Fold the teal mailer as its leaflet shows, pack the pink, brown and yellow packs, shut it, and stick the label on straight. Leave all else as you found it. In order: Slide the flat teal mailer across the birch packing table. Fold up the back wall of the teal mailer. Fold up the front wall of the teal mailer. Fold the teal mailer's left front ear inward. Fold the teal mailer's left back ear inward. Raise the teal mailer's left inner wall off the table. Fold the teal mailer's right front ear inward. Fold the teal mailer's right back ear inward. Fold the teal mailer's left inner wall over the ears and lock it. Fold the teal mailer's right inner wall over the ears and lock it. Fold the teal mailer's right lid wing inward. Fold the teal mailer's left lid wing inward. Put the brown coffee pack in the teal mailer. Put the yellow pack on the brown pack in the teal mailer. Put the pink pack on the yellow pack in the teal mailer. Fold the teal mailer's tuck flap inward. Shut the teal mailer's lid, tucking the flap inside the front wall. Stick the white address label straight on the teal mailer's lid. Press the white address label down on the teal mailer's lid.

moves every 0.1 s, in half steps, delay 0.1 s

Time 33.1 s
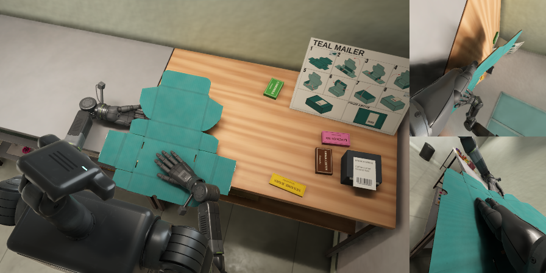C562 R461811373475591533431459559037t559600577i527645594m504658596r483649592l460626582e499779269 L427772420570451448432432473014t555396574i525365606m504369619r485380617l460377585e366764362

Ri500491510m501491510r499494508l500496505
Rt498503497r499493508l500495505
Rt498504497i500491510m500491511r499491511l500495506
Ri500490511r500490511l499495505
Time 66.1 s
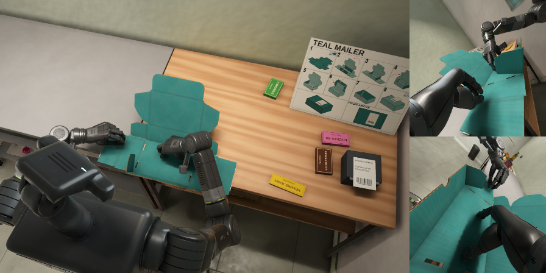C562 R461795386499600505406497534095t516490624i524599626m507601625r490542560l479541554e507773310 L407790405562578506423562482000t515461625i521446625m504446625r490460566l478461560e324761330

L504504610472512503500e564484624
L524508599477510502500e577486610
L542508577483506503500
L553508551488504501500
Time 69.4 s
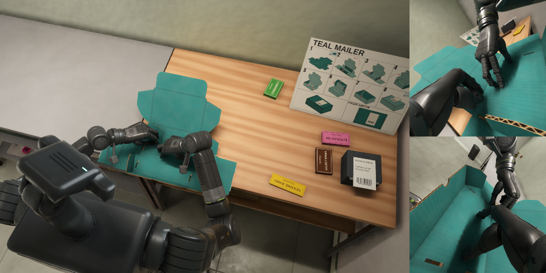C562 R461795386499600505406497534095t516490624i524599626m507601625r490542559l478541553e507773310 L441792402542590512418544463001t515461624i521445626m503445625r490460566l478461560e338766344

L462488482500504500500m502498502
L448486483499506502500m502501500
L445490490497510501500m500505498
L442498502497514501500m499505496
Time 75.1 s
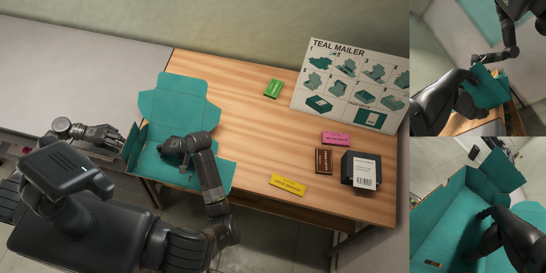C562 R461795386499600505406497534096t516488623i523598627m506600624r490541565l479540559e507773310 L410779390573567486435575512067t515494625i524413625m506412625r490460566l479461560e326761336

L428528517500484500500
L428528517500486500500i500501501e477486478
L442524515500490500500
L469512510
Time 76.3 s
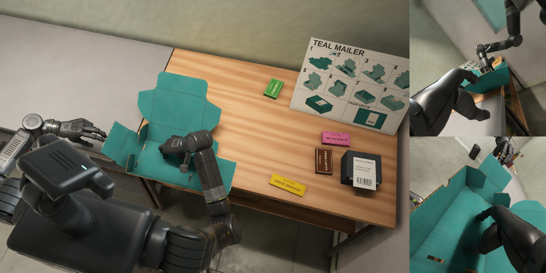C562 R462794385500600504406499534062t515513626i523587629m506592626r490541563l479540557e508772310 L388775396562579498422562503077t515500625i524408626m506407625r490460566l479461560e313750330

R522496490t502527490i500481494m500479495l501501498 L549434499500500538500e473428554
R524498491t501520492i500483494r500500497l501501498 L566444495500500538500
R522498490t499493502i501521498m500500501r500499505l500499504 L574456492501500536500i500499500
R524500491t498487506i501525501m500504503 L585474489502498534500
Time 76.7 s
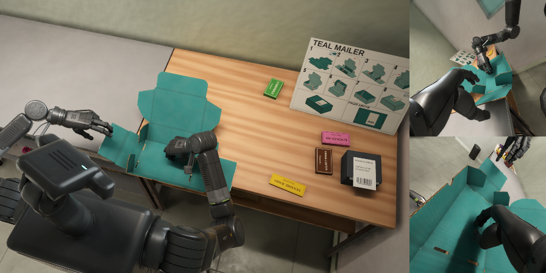C562 R466793384500600504406499534009t517545618i523567624m506571622r490541560l479540555e510772309 L397764396540592498408540503078t515500625i524407626m506407625r490460566l479461560e307736340

R519500491t498488506i501515500m500499503 L571488489502498525500
Rt499498502i500501499m500496501 L543496493500500513500
Rt500504500i500497500m500495500
Rt500506500i500496500m500494500 L501500498500500500500
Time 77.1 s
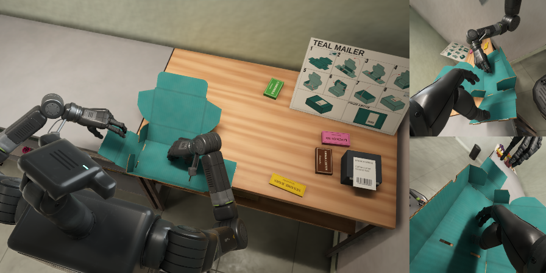C562 R469793382500600504406498533035t515531625i524589626m506573626r490540566l479539559e512772307 L408762395526597499403526503078t515500625i524407626m506407625r490460566l479461560e313736351

hold
Rt500503500i500496500m500494500
Rt500504500i500496500m500494500 L503498499
R503498497t500504500i500496500m500494500 L512500497501500503500
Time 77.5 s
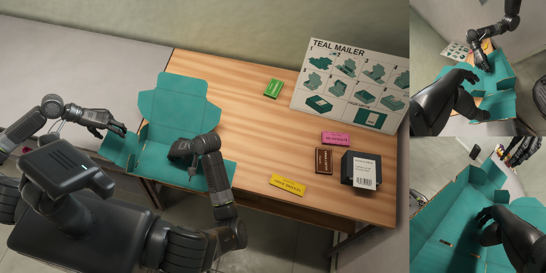C562 R469793382500600503406499533024t515537625i524584626m506566626r490540566l479539559e512772307 L408762394526597499404526503078t515500625i524407626m506407625r490460566l479461560e313736351

R509498495t500504500i500496500m500494500 L535502492500500509500
R514498493t500505500i500495500m500494500 L560506486500500513500
R517498492i500495500m500494500 L572508483501500516500
R519496493i500495500m500494500 L579512482501500516500
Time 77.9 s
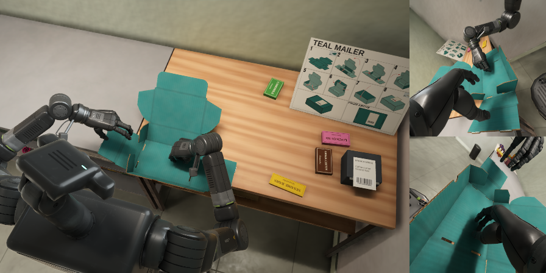C562 R471793382500600504406499534012t515542625i524579626m506558626r490540566l479539559e513772306 L415763393520598499402520503078t515500625i524407626m506407625r490460566l479461560e318739355

R519498491i500494500m500494500 L593516479502500519500
R522498490i500494500m500495500 L609520480502500519500
R523500489i500494499m500496499 L613524480501500518500
R523498489501500498500i500494500 L604530480500500515500
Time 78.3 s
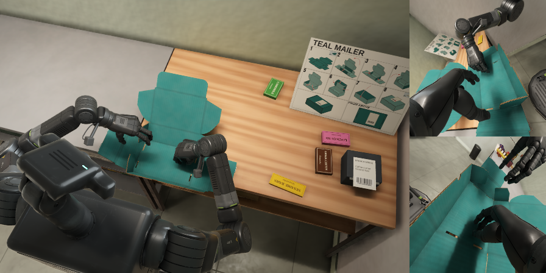C562 R474792380500600503406499534005t515543625i524572626m506552626r490540566l479539559e515771304 L432766389508600500400508503078t515500625i524407626m506407625r490460566l479461560e334745366

R520498490i500495500 L585544482501500512500
R522498490t500501499i500496500 L563560487
R520498490i500495500 L536578493501500503500
R520498490i500495500 L518588495
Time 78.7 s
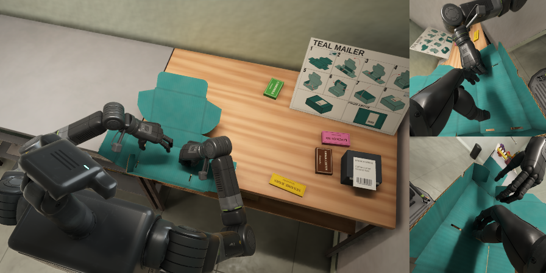C562 R479792378501600504406499534002t515542625i524566625m507552626r490540566l479539559e518771302 L448776387501600500400501503078t515500625i524407626m506407625r490460566l479461560e351751372

R520500490i500495500 L506584496
R523498489501500503500i500495500 L501570498
R525496483505502504500i500495500 L498552499
R531492475509504509500i500495500 L498540499
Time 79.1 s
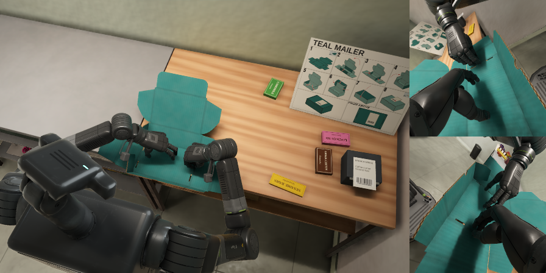C562 R482793377500600504406499534000t515542625i524560625m507552626r490540566l479539559e520770300 L449790386501600500400501503078t515500625i524407626m506407625r490460566l479461560e352756367

R538488465516506512500i500494500 L498532499
R544484457523508517500i500494500e510504408 L501524498
R550482450527510522500t500503499i500497499m500497499e504504392 L496524498t500498500
R552482449531510523500t501516494i498493497m499492496r500501498l500500498e496500386 Lm500497501
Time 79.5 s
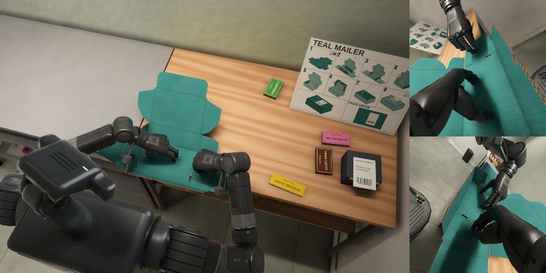C562 R490790370491598516408485537000t515542625i524553626m507552626r490540566l479539559e524770287 L450794386501600501400501503080t515503624i524407626m506409625r490460566l479461560e352758366

R553482447533510524500t501513495i498496497m499493496r500500497l501500497e489496387 Lt500496500
R551482447532510526500t500504499i499500500m500498499e474494393 Lt500495500m500496501
R542486442532510526500m500498499r500500497l501501497e458496401 Lt500495501
R530490439532510526500i500499500r500500497 Lt500494501i500500499m500496501
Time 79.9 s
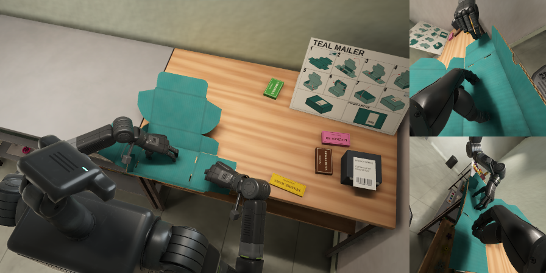C562 R499786360477590538415462537000t515544624i523553625m506551626r491540563l479539557e521770266 L449794386501600501400501503080t515502624i523406626m506408625r490460566l479461560e352758366

R515498434531510523500r499501498l500501498
R502502428530510525500m499498499r499501499 Lt500493501m500495502
R491506423532512526500
R483508422530510525500 Li500500501
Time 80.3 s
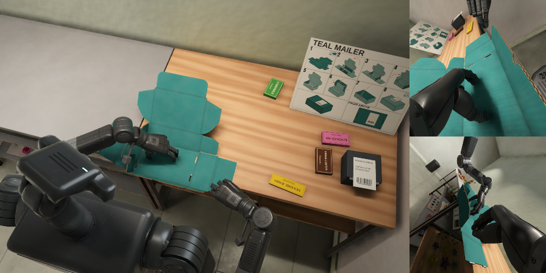C562 R502785347467575558426442532000t515543624i523553625m506551626r490541561l479540554e509769248 L449794386501600501400501503080t515502624i523407625m506408625r490460566l479461560e352758366

R477510430529510522500 Lt500492502m500494502
R476512447525508518500e435482455 Lt500492501
R471512467519506516500e463478461 Lt500492501
R466510487511502510500e488478468 Lt500495501i500499500m500495501
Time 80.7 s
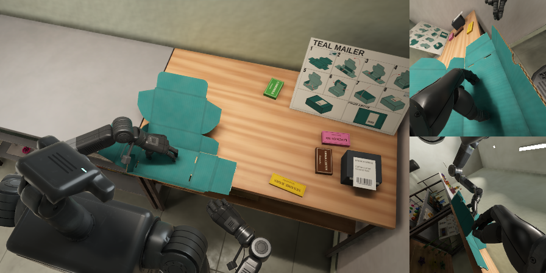C562 R497786335462557573437426525000t515544624i523553625m506551626r490541561l479540554e491767236 L449794386502600501400502503079t515501624i523407626m506408625r490460566l479461560e352758366

R462510507e496486480 Lt500494501i500501500m500501500r500500499l500500499
R458510518502500501500e492496494 Lt500492501i500503500m500503500r500500497l500500497
R455510526e489502499 Lt500490501i500504500m500503500l501500497
R460508524e494502499 Lt500490501r500500497
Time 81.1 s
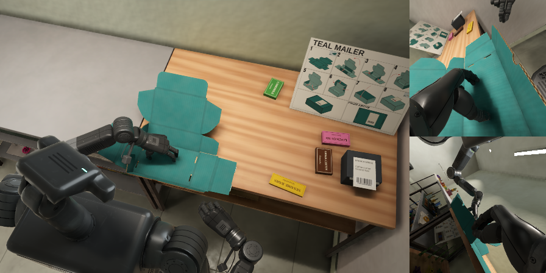C562 R490788335461553575439424522000t515544624i523553625m506551626r490541561l479540554e489764233 L450794386501600501400501503079t515502624i523407626m506409625r490460564l478460558e352758366

R475506515e501500498 Lt500491501r500500497l501499498
Lt500492501i500502501m500501501l500500498
Lt500493501r500500497l500500498
Li500501500r500499498l500500498
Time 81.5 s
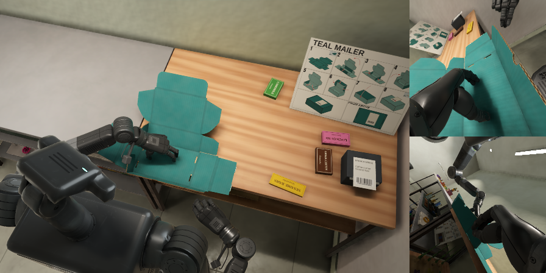C562 R486789337461553575439424522000t515544624i523553625m506551626r490541561l479540554e489765233 L450794386501600501400501503079t515502624i523408626m506409625r490460561l479460555e353758366

Lt500492501
Lt500490501i500502500m500502500l500499499
Lt500491501r500499499l500499499
R499500506 Lt500492501m500501501
Li500501500r500499499
Lt500493501
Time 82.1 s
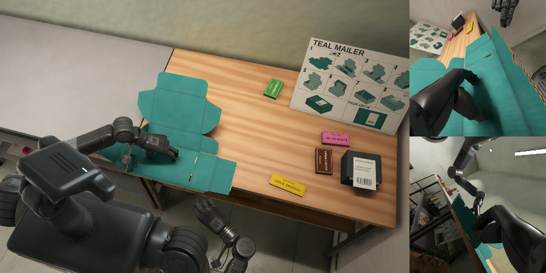C562 R486789338461553575439424522000t515544624i523553625m506551626r490541561l479540554e489765233 L450794386501600501400501503079t515502624i523408626m506409625r490459559l478459553e353758366

hold
Lr500500501l500501501
R500498504
R503500521 Lt500494500
R510502544 Lm500500501l501500501
R513504561 Lr500500501
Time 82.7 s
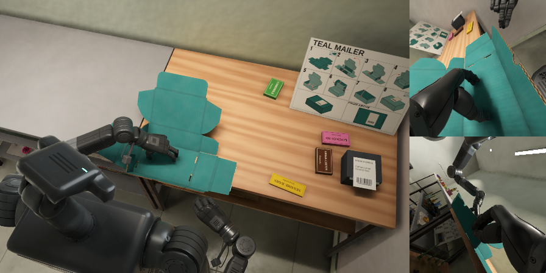C562 R486789340461553575439424522000t515544624i523553625m506551626r490541561l479540554e489765234 L450794386501600501400501503079t515503624i523408626m506409625r490459559l478460554e353758366

R516502565497500501500
R514502564492504503500 Lt500494501m500499501r500500502l500500501
R512504561486506502500 Lt500495501l500501502
R504506559477508502500m500497499 Li501500500r500501502
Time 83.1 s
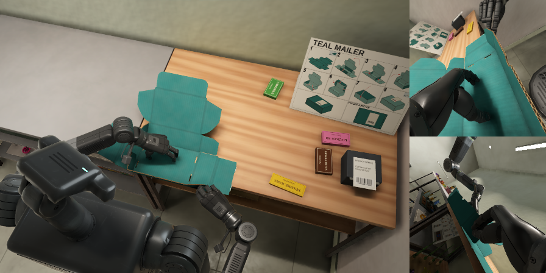C562 R489790352461555574441424525000t515544624i523553625m506551626r490541561l479540554e494771243 L450794386502600501400502503079t515503624i524408626m506409625r490459561l479460555e352758366

R497506558471508502500 Lt500496501r500501502
R488502559464506501500 Ll500500501
R482496558463500498500 Lm500498501r499500502l500500501
R473492554464494497500 Ll500500502
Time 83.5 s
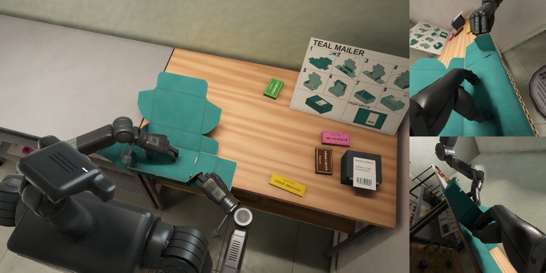C562 R488791361463566565443428540000t515543624i523553625m506550626r490541561l479540554e500773250 L450794386501600501400501503079t515503624i524408625m506409625r491460563l479461557e352758366

R465492548466490493500
R453492535468486492500 Lr500500501
R445494523472482489500 Li499499500
R442500506475478488500
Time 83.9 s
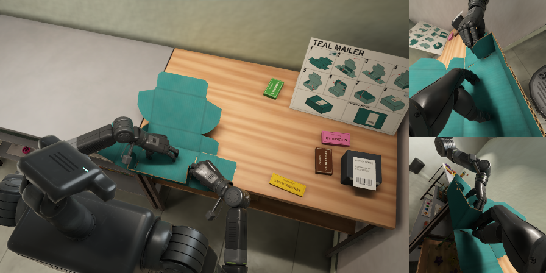C562 R482791369463580546437441551000t515543624i523553625m506550626r490541561l479540554e512773261 L450794386501600501400501503079t515503624i524408625m506409625r490459564l478461558e352758366

R443504495478476490500
R446508484481476489500
R449510476483476490500
R464510479486482491500
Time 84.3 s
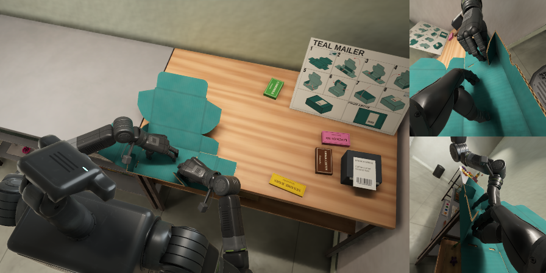C562 R470792367464589526424455547000t515543624i523553625m506550626r490541561l479540554e517773270 L450794386501600501400501503080t515503624i523407625m506409625r490459565l478461559e352758366

R485504491495492497500
R511496510503506503500
R533490524512516508500
R549490527515522511500
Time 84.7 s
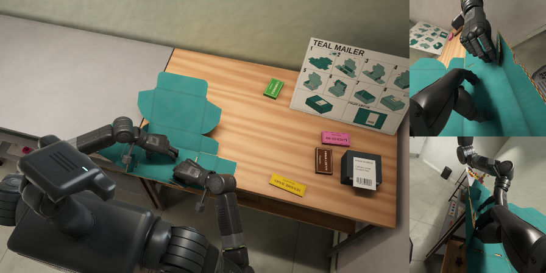C562 R468792365464590523422457546000t515543624i523553625m506550626r490541561l479540554e518773272 L450794386501600501400501503080t515503624i523407625m506409625r490459565l478461559e352758366

R556492522519524511500 Li500501500
R559496510521524512500
R560500499524524511500
R558504485524520509500
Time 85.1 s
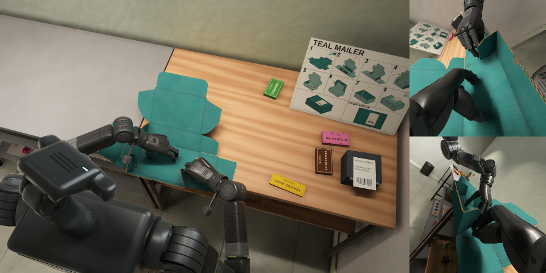C562 R479790369462583540434445551000t515543624i523553625m506550626r490541561l479540554e516773265 L450794386501600501400501503080t515503624i523407625m506409625r490459565l478461559e352758366

R555508477527518508500
R540506481520512505500
R519504491510506502500
hold
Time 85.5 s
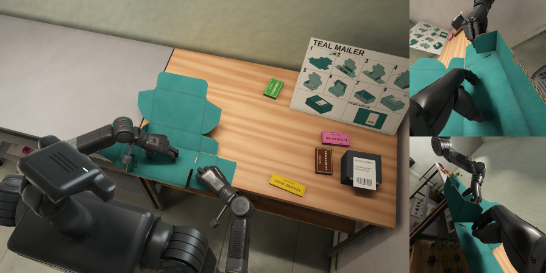C562 R488791365463574556442435549000t515543624i523553625m506550626r490541561l479540554e510772254 L450794386501600501400501503080t515503624i523407625m506409625r490459565l478461559e352758366

hold
hold
hold
R528498524488496508500
R558496547476490513500
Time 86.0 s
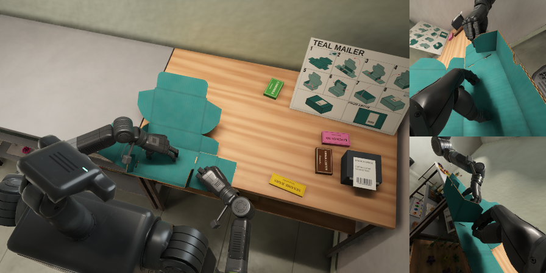C562 R488791365463574556442435548000t515543624i523553625m506550626r490541561l479540554e510772254 L450794386501600501400501503080t515503624i523407625m506409625r490459565l478461559e352758366

R581494564468488516500
R582496565468488516500
R577496567468488516500m500498498
R569498570469488514500 L494524499
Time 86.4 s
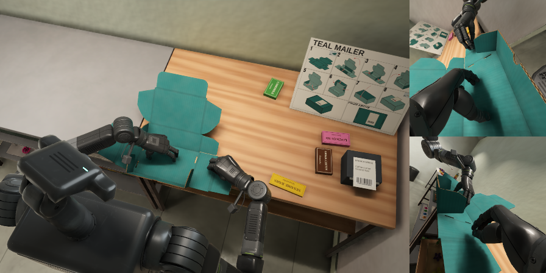C562 R500790374453579540444438555000t515543624i523553625m506550626r490541561l479540554e523770270 L450794386501600501400501503079t515503624i524408625m506409625r490459565l478461559e352758366

R561500579471490515500m500498499
R550504587472490513500m500498499
R531506589477492511500
R513508586481492509500
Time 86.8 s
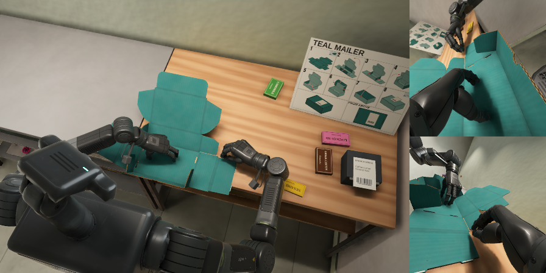C562 R512791388442579521446444563000t515543624i523553625m506551625r490541561l479540554e531765293 L450794386501600501400501503079t515503624i524408625m506409625r490459565l478461559e352758366

R491508573484496506500
R473506558489496504500
R455508541t500503498m500498499 Li500499500
R446506526497500501500
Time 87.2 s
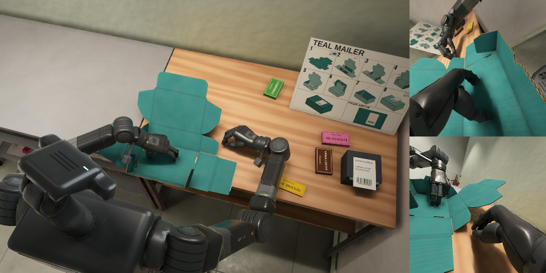C562 R511792401437577509446448566000t515543624i523553625m506551625r490541561l479540554e529760313 L450794386501600501400501503079t515503624i524408625m506409625r490459565l478461559e352758366

R458504514
hold
hold
hold
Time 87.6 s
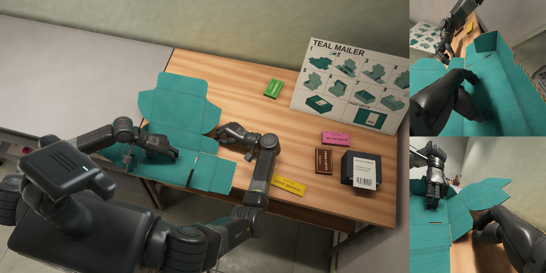C562 R504793404437577508446449567000t516543624i523553625m506551625r490541561l479540554e526761315 L450794386501600501400501503079t515503624i524408625m506409625r490459565l478461559e352758366

R497496479502500492500
R492494456502500486500
R488492441502502481500t500504499
R486492440503502479500
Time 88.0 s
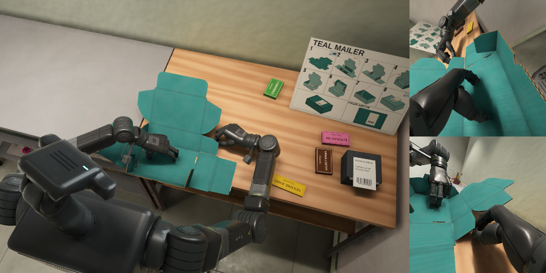C562 R503792401440580509444450566000t516543624i523554625m506551625r490541561l479540554e527763310 L450794386501600501400501503079t515503624i524408625m506409625r490459565l478461559e352758366

R480492442504502478500
R474492446506504478500
R465492451507506479500t500504499
R458492457508508482500
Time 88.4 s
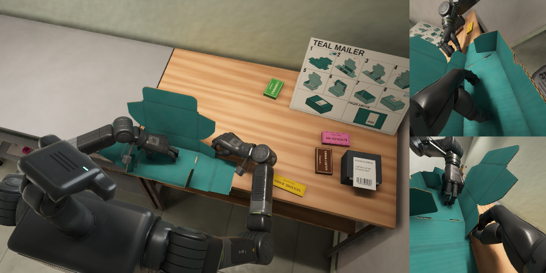C562 R501791390453587513439457566000t516543624i523553625m506551625r490541561l479540554e531765295 L450794386501600501400501503079t515503624i524408625m506409625r490459565l478461559e352758366

R452492467509510485500
R446492475511512490500
R443494485511512494500
R443496495509512495500
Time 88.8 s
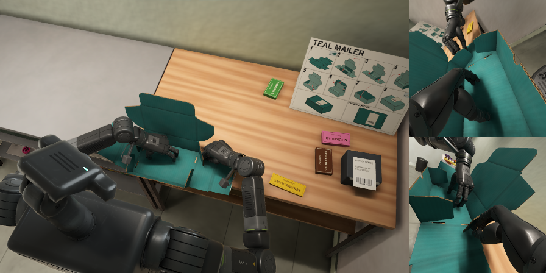C562 R493789383463591521439459568000t516544624i523553625m506551625r490541561l479540554e530766283 L450794386501600501400501503079t515503624i524408625m506409625r490459565l478461559e352758366

R443500509505514498500t500503499
R445500519503514497500
R449504529503514499500
R456508539501512498500
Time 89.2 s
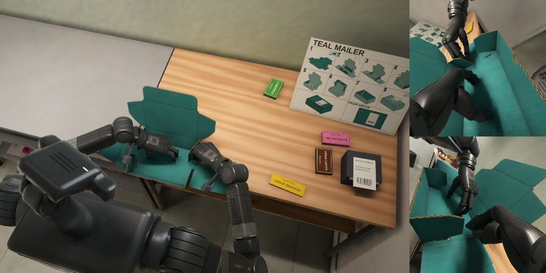C562 R482789383468590529444457571000t516543624i523553625m506551625r490541561l479540554e524770280 L450794386501600501400501503079t515503624i524408625m506409625r490459565l478461559e352758366

R463514547500508500500
R471516548
R484510534500502500500
R495504515
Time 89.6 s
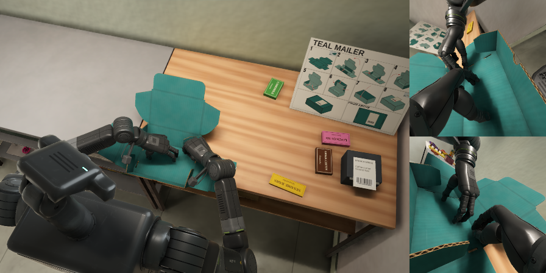C562 R475791391470590531448457574000t516543624i523553625m506550625r490541561l479540554e518774286 L450794386501600501400501503079t515503624i524408625m506409625r490459565l478461559e352758366

R511494485
R525488465500496500500
R535486457498492499500
R544490463497490501500
